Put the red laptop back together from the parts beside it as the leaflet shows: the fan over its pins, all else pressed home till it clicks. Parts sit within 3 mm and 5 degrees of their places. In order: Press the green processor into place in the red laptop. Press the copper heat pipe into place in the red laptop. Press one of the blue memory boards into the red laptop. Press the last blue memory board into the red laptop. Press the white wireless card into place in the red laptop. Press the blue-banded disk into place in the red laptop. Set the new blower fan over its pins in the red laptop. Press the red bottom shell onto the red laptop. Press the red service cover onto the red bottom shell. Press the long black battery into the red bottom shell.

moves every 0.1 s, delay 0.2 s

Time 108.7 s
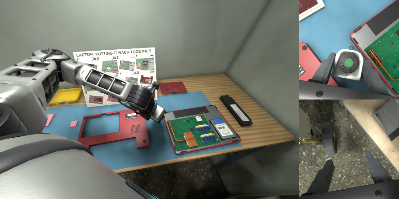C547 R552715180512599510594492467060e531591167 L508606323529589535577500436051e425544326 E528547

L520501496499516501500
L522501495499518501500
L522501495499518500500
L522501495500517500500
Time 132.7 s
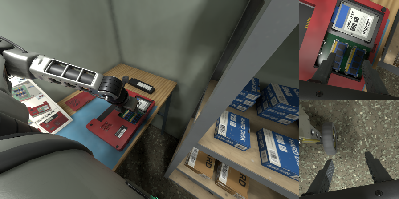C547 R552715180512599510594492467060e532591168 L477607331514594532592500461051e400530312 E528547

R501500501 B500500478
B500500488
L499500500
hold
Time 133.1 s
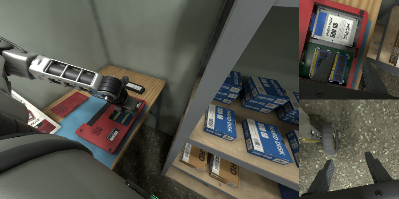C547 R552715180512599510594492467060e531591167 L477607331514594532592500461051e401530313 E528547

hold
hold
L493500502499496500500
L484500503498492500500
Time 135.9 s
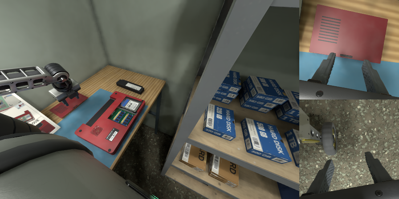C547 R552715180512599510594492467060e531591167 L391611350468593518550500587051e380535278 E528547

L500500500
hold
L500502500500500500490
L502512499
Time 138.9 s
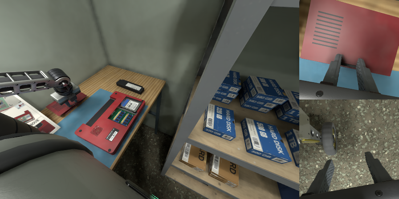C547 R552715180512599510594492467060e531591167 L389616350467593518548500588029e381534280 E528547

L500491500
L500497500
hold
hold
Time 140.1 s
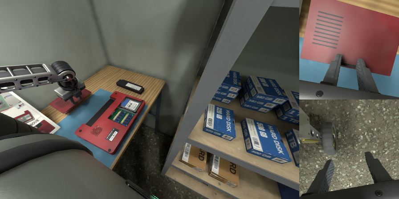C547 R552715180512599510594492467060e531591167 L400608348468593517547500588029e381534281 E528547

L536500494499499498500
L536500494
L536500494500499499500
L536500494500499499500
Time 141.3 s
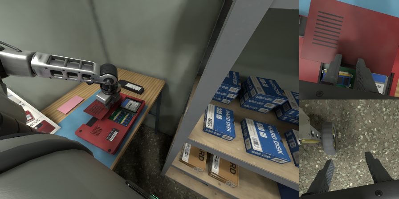C547 R552716180512599510594492467060e531591167 L450609340473595513543500590029e399530311 E528547

L536500494499499499500e530498522
L536500495499499499500e530499520
L535502495499499498500e529500517
L532504494
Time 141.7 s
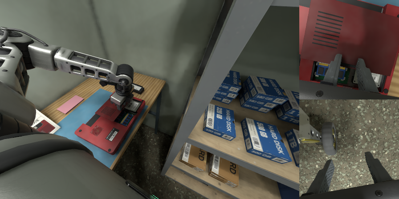C547 R552715180512599510594492467060e530591167 L466608337474596512541500591029e411529321 E528547

L522508496
L511511498
L504509499
hold
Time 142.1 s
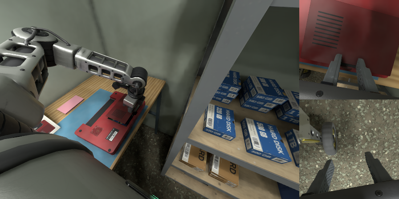C547 R552716180512599510594492467060e530591167 L477611335476596511541500591029e423530327 E528547

hold
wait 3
L499499501
hold
hold
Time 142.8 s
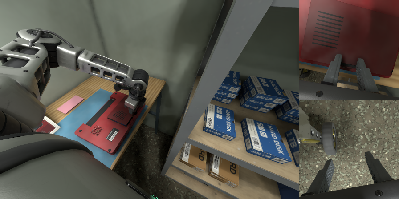C547 R552715180512599510594492467060e531591167 L478612335476596511541499591029e424532328 E528547

hold
L500503499499500499500
L500506499498500498500
L500507500
L500506500
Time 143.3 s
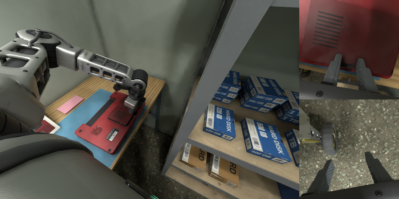C547 R552716180512599510594492467060e531591167 L477613335477597510541500591029e424532327 E528547

L500506500
L500506500
hold
hold
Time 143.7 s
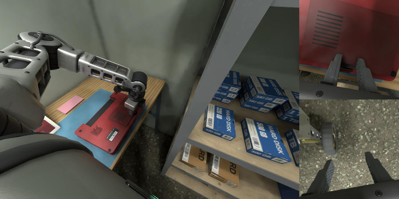C547 R552716180512599510594492467060e531591167 L477616335478597510541500591029e424533327 E528547

L500500500499500500500
hold
hold
L500501500500500500514
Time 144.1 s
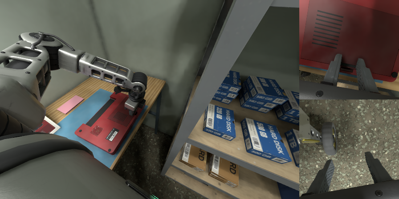C547 R552716180512599510594492467060e531591167 L478616335478597509541501591029e424533327 E528547

L500501500500500500511
hold
hold
hold
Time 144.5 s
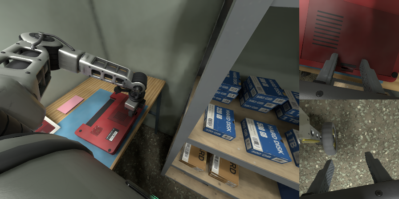C547 R552716180512599510594492467060e531591167 L478617335478597509541501591040e424533327 E528547

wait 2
L500497499
L498494500
L490493504502500503500
L482493509503500506500
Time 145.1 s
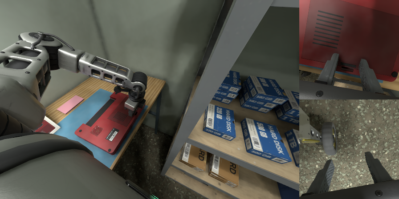C547 R552715180512599510594492467060e531591167 L477616335478597509541501591040e424533327 E528547

L476496511504500508500
L475501511504500509500
L484507507
L494510503501500502500e502502501
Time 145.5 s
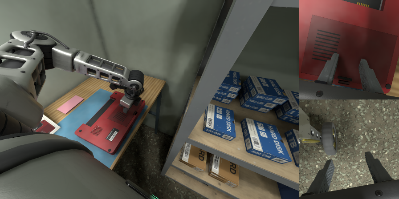C547 R552715180512599510594492467060e531591167 L469614339469594514541500591040e421532326 E528547

L499510501e504500502
L501507500
hold
L500507500
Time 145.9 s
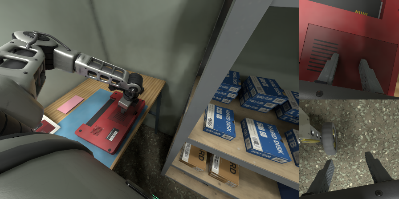C547 R552716180512599511594492467060e530591167 L466616340465593515541500591040e421532327 E528547

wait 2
L500501500
L500494501500501499505
L500483506
L500476513500500500505
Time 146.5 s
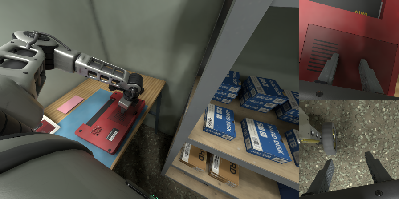C547 R553715180512599510594492467060e531591167 L466616340465593515541500591040e422532326 E528547

L500483529500500501500
L499494542500501501508
L498500548501502501500
L498500549501502501507
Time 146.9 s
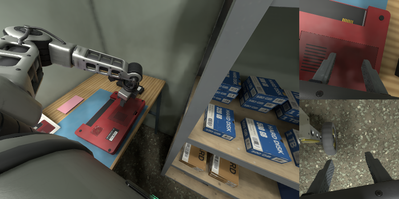C547 R552715180512599510594492467060e530591167 L466609349465592516542500591058e420529326 E528547

L498500549501502501500e518499507
L499500549501503502508
L499500549
L499501548502502501505
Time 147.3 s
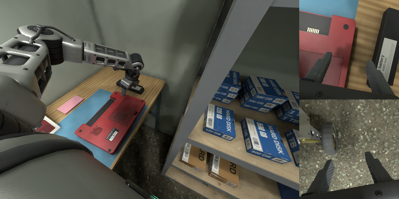C547 R552716180512599510594492467060e531591167 L465609371464592517544501590073e426530328 E528547

L498505545502502501500
L499508540
L500506525
hold
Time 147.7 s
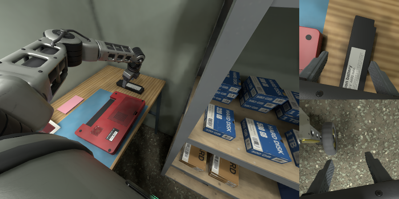C547 R552716180512599510594492467060e531591167 L464610391463591519546500589078e437533331 E528547

hold
hold
hold
hold
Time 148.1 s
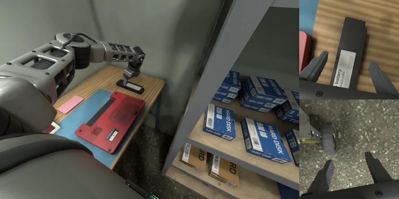C547 R552716180512599510594492467060e531591167 L465611395463591520547500588078e442535332 E528547

L500501500
hold
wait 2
L501511500500501500489
L502521500
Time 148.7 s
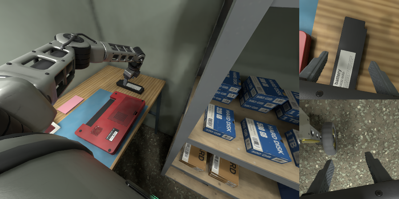C547 R552716180512599510594492467060e531591167 L465611395463591520547500588078e442535332 E528547

L501520501
L501512501
L500505500
hold
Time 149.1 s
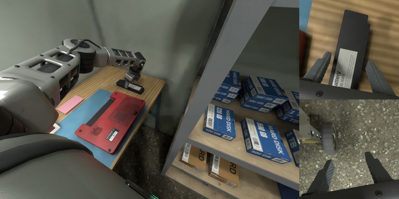C547 R552716180512599510594492467060e531591167 L465618395463591520547500588067e445539332 E528547

hold
L500500500500500500477
hold
hold
hold
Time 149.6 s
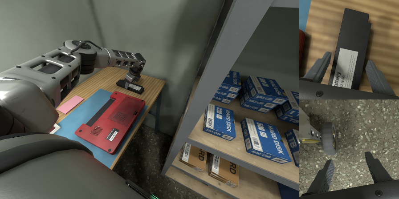C547 R552716180512599510594492467060e531591167 L465619395463591520548500588056e445540332 E528547

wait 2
L500491500
L500482500
L500472500
L500468499
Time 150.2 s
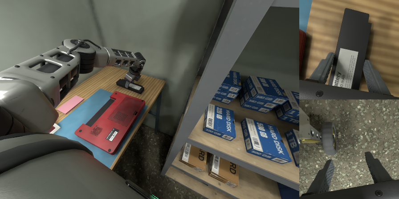C548 R552715180512599510594492467060e531591167 L465617395463591520548500588056e445539332 E528547

L496476493500503500500
L491488486500508501500
L486494478500513501500e465486491
L483494472499517500500
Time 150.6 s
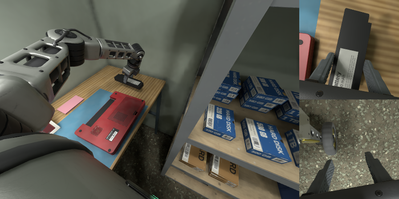C547 R552716180512599510594492467060e530591167 L464606393464591522551500586056e439532332 E528547

L482494469499519500500
L482495469500519500500
L483496470500518500500
L484498471499518500500
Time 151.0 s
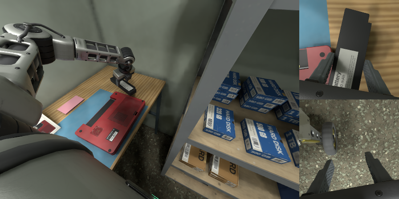C547 R552716180512599510594492467060e531591167 L457605381470590530571500570056e421528326 E528547

L485498472499518500500
L485499472500518500500
L486498473500519500500
L486498474500519500500
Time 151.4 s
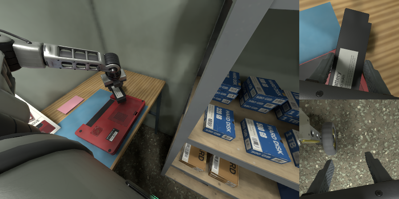C547 R552716180512599510594492467060e531591167 L449604368480591537588500548056e404528315 E528547

L487499475500518500500
L487499476500518501500
L488499477500519501500e478510462
L489500478500519500500e481513460
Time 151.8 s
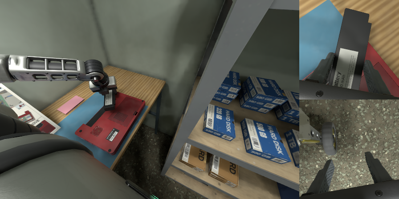C547 R552716180512599510594492467060e531591167 L443603357491591542598500521056e391531301 E528547

L489501479500518500500
L491501480500518500500
L492501481500519500500
L492501484500519500500
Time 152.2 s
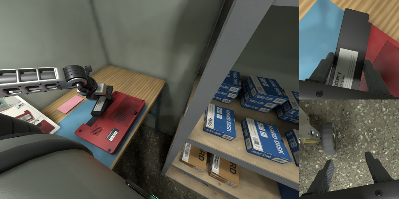C547 R553715180512599510594492467060e530591167 L438603348503590542600500492056e382535284 E528547

L493502487500518500500
L496504489500517501500
L498507494500511501500
L499510498e500502499
